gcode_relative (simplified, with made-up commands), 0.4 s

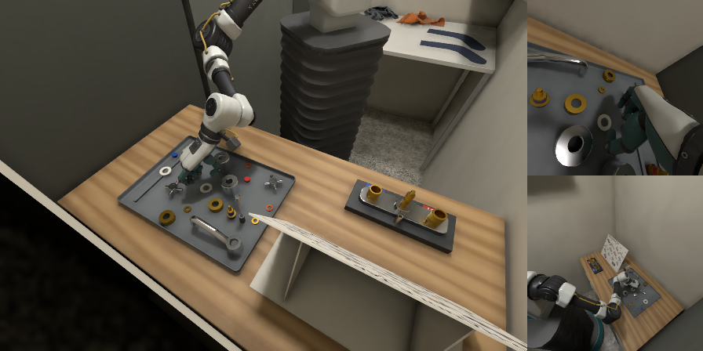R 321 -608 48, -1 0 -100, 15 -99 0, 29, tips 16 16 107, 16 77 108, 6 43 74, -10 40 66, -21 39 60. Base. Camera 812 -578 589, -62 20 -76, 35 93 -4

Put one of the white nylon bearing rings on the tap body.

G91 G1 X-0.5 Y0.1 Z-5.3 A0.0 B0.0 C0.0 S28.9
